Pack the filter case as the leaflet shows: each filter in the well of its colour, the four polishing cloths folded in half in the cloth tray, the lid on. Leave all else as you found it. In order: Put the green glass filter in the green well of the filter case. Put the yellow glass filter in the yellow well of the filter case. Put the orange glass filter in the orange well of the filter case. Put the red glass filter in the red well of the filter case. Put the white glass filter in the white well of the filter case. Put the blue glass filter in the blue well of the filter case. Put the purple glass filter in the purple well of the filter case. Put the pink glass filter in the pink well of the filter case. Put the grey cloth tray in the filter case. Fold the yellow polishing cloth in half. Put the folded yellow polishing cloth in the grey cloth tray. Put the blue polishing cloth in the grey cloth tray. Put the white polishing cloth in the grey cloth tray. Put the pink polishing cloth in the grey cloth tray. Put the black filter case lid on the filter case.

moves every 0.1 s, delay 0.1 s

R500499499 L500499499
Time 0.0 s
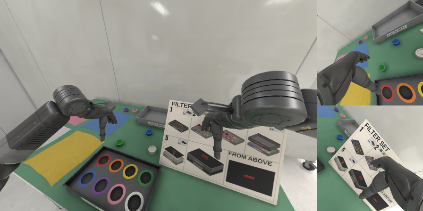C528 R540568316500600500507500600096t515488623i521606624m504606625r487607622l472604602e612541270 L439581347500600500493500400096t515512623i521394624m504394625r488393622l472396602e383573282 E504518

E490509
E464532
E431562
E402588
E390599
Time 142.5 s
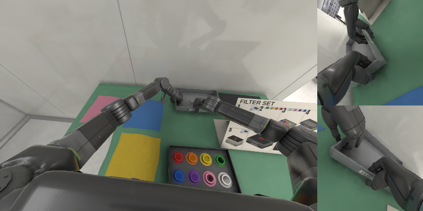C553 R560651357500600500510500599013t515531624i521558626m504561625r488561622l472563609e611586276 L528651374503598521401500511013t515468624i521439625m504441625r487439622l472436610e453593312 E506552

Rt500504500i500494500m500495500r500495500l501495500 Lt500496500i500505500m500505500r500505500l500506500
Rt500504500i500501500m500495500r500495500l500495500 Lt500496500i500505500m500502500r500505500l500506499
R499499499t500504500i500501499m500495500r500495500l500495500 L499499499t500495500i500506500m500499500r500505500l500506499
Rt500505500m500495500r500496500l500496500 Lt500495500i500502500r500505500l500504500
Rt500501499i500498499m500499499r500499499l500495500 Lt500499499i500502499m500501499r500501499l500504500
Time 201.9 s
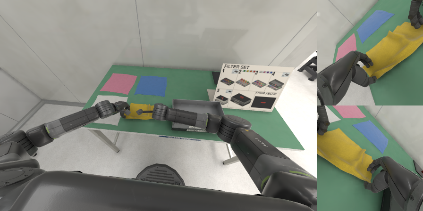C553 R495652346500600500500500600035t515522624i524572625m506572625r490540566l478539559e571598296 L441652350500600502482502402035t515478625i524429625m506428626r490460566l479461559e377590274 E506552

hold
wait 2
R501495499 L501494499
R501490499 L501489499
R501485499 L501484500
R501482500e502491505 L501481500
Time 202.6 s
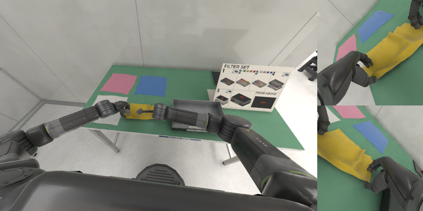C553 R495650346500600501500499600035t515522624i524572625m506572625r490540566l478539559e571598296 L441651350500600502483502402035t515478625i524428625m506428626r490460566l479461559e377590274 E506552

R501481501e502490506 L501480502
R502481503e501490506 L502480504
R502485507 L503485510
R502487514 L505488517499501500500
R502492519 L506494522499502500500
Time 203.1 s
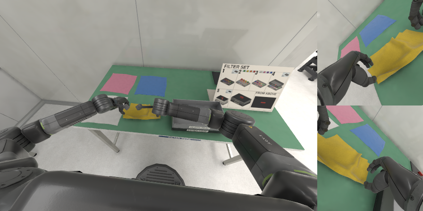C553 R495642348500600501500499600035t515522624i524572625m506572625r490540566l478539559e572594298 L442642352500600502482502402035t515478625i524429625m506428626r490460566l479461559e377587277 E506552

R502496521 L506496523
R502499522 L506498523500501500500
R502498521501500501500 L506498521500501500500
R502498517 L505497518
R502498511 L504497513500501500500
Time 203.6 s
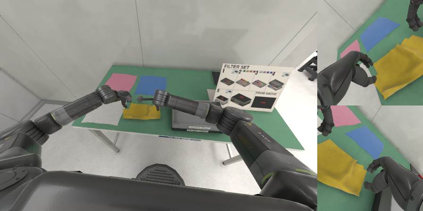C553 R496641358500600500500500600035t515522624i524572625m506572625r490540566l478539559e569591300 L444641363500600501480501402035t515478625i524428625m506428626r490460566l479461559e383589284 E506552

R501498505 L502498506
L501499501
R501499499
hold
hold
hold
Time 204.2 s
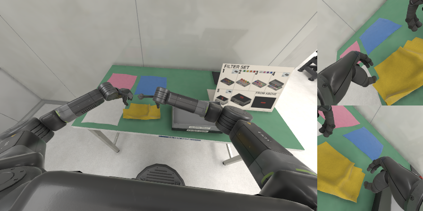C553 R496640362499600501500499600035t515522624i524572625m506572625r490540566l478539559e568590301 L445641367501600501479501402035t515478625i524428625m506428626r490460566l479461559e385590286 E506552

R501504500t500502500i500497500m500497500 L502503501t500498500i500502500m501503500
R502509500t500503500i500498500m500498500l501500500e498500500 L503508502500501500500t501494499i500503499m500503499r500500499
R502516501500501499500t501512498i499494499m500494499r500501498l501500498 L504515504500503501500t500498500i500502500m500502500r499500500
R503519502t500502500i500499500m500499500r500501500l501500500 L504518506501503501500
R502519501t500498500r500500501l500500501 L504518505
R502514500500501500500t499495501 L503515502500501500500
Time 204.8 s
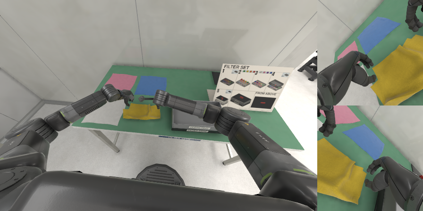C553 R497647362500600501501499600023t516530623i523567625m506567625r490541565l479539558e567592300 L446646369500600501476501403029t515475624i524431625m506430625r490460566l479460559e387592287 E506552

R501510499t500497501 L502511500500501500500r501500500
R501509499 L501509499
R501509499 L501508500
R501509499 L501508500
R501508499 L501508499
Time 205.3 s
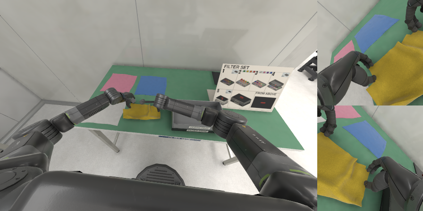C553 R497653363500600501502499600030t515524625i524569625m506569625r490540566l479539560e566595299 L447653370500600501475501403030t515476625i524431625m506430626r490460566l479460559e389595287 E506552

R501506499 L501506499
R501504499 L501504499
Ri500501500
L500503499
hold
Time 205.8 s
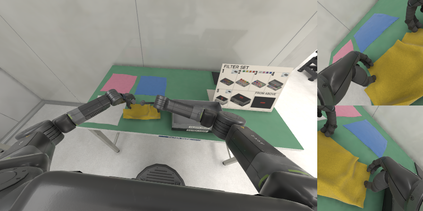C553 R497655364500600501502499600030t515524624i524569625m506569625r490540566l479539560e565596299 L447655371500600501475501403030t514475624i524431625m506430626r490460566l479460559e390596288 E506552

Lt501500500
Rt500505500i500496500m500495500 Lt501495500i500505500m500505500
hold
Rt501506500i500496500m500495500 Li500505500m500506500
Rt501501500i500495500m500495500 Lt501494500i500505500m500506500
R502504500i500495500m500495500 Li500505500m500506500
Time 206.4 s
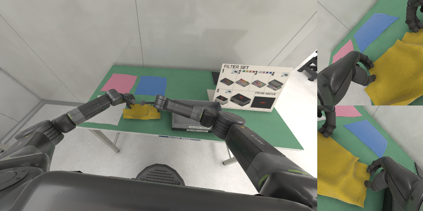C553 R497655363500600501502499600024t514526625i524565625m506563625r490540566l479539560e565596299 L447655371500600501475501403022t515474625i524436626m506436626r490460566l479460559e390596288 E506552

Ri500495500m500495500 Lt500499500i500506500m500506500
Ri500495500m500495500 Li500506500m500506500
Ri500495500m500495500 Li500506500m500506500
Ri500494500m500495500 Li500506499m500506499
Ri500493500m500495500 Li500506499m500506499
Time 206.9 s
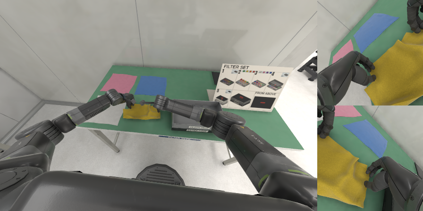C553 R497655364500600501502499600018t514524625i524559626m506555625r490540566l479539560e565596299 L447655371500600501475501403013t514474625i524445626m506446626r490460566l479460559e390596288 E506552

Ri500497499m500495500 Li500505500m500505500
Rm500495500 Lt501498499i500504500m500504500
Rt500504500i499496499m500499500 Lt501493499i499501500m500500499
Rt501515497i498490497m500497497r500500498l500500499 Lt502483496i498504498m500504497r500500498l500500499
Rt503525493i497484495m499492495r500500497l501500497 Lt500496499i500502499m500501500r499500500l500501500
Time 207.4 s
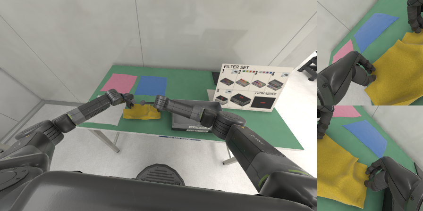C553 R497655364500600502502498600012t515526625i524557627m506549625r490540566l479539560e565596299 L447655371500600501475501403005t515473625i523452625m506452624r490460566l479460559e390596288 E506552

Rt503529489i496481493m499488493r500500497 Lt501489497i499504499m500504499r500500499
Rr500500497l501501497 Lt502481494i498506497m499508496r500500497l500500498
Rr500500497 Lt503473489i496509495m498511493l501500497
Rt502515493m500493496r500500497l500500498 Lt503476490r500500497
Rt502515493i494490496m500492496r500500497l500500498 Lt503477490r500500497l501499498
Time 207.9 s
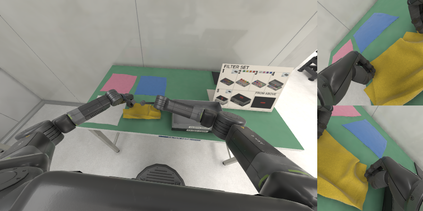C553 R497655364500600501502499600000t516544620i526546624m505543621r490540561l479540555e565596298 L446656370500600501475501403000t515462622i524457623m505458622r490460563l479461557e389596287 E506552

Rt502516493r500500497l500500498 Li495508496l500500498
Ri495488495m499492496r500501497l500501498 Lt503477491r500500497l500500498
Rt503518492i496486493l500501498 Ll500500498
Lr500499497l500499498
Ri498485493r499501499l500501499 Ll500499498
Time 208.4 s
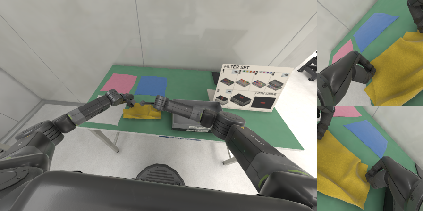C553 R497655363500600501502499600000t516542622i523547625m505540622r490541557l479541552e565596299 L447656370500600501475501403000t516461623i525456624m506458622r491460559l479460553e390596287 E506552

Rt502520491l500501499 Lt503477490
Rr500501499 Lr499499499l500499499
Rr500501499
Rr500502499 Lr500499499l500499499
R502500499 L501497500r500498499
R502497499 L501495500
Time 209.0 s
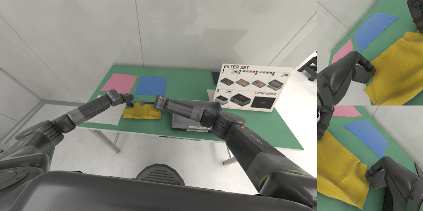C553 R497655363500600501502499600000t516543622i522548625m506541622r490543556l478542551e565596299 L447656370500600501475501403000t516461623i525456624m506458622r490458556l478459551e390596287 E506552

R501493499 L501491500
R501490499i496485493 L501489499
R501488498 L501488498
R501489498 L501489498e496494502
R501490499e502494504 L501490499i495506496m499505496
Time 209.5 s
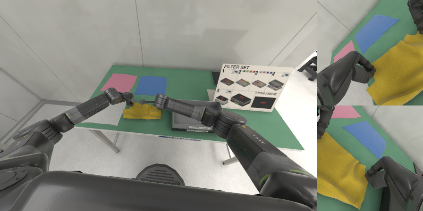C553 R497652363500600501502499600000t516543622i524547625m506541622r490543556l478542551e566595299 L447652370500600501475501403000t516460623i525456624m506457622r490457556l478458551e389595287 E506552

R501493500i496490494m499497496 L501492500
R501495500 L501495499t502482493i497507497m499504497r500499499l500499499
Ri497488494 Lt501492497i500505498m499500499r500499498l500499498
Rt500510496i499490496m499500499r500501498l500501498 Lt500501500i501501499m500497501
Rt499501499i499496498m499503501 Lt499505501i500498500m501496502r499500500l500500501
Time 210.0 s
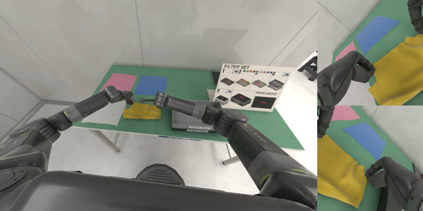C553 R497649363500600501502499600000t517545621i526548625m506543622r490543556l478542551e567593300 L447649370500600501475501403000t515459622i524452625m504454623r490456554l478457549e388593288 E506552

Rt498493501i498501500m500506503 Lr500501502
Rt498490502i501504501m500509504r499500500l500500501 Lt499506501i501495502m501494502r500502502
Rt498480503i502514502m500521505r500497503l501499503 Lt499517502i502480503m501479503r500502506l501503503
Rt498472503i500527502m500530504r500497509l502496506 Lt500529502i501469502m501465502r500500506l502504506
Rt499476501i500522500m500527500r500497511l501497506 Lt500528500i501468499m500472500r500501507l501502505
